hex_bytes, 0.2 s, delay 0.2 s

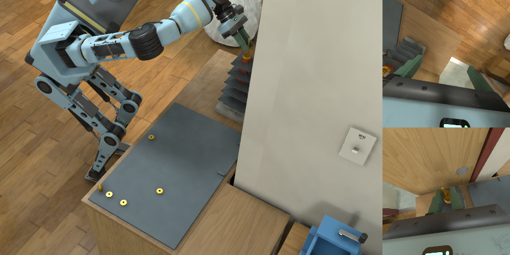R 229 1059 1326, 61 68 -42, -57 0 -82, 20. L 172 1013 1580, 0 100 0, 29 0 96, 110. Base. Camera 2143, 2 75 66, 100 -2 0

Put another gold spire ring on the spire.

800800800800800800B8D800800800800800800000800800800
